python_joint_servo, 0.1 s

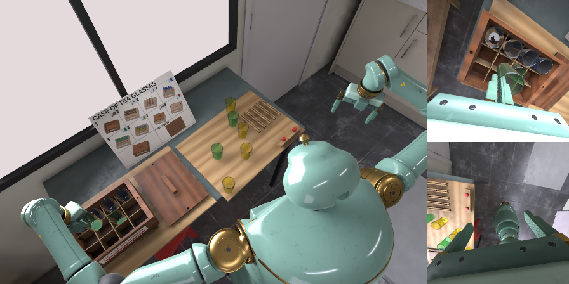R joints 142 78 -99 122 -123 146 -143, 341 -361 317, 1 0 -100, -74 -67 -1, 110. L joints 107 93 -85 72 134 -127 58, 345 674 199, 4 -5 -100, 56 -83 7, 5. Torso joints 303. Base. Camera -18 280 1066, 50 -15 -85, -35 -93 -5
right.servo_j([2.470, 1.357, -1.732, 2.125, -2.145, 2.553, -2.489])
right.gripper.move(0.110)
left.servo_j([1.861, 1.628, -1.479, 1.263, 2.343, -2.215, 1.018])
left.gripper.move(0.005)
torso.move(0.303)
base.move(0.000, 0.000, 0.000)

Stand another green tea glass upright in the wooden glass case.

left.servo_j([1.854, 1.632, -1.486, 1.269, 2.335, -2.194, 1.005])
left.gripper.move(0.000)
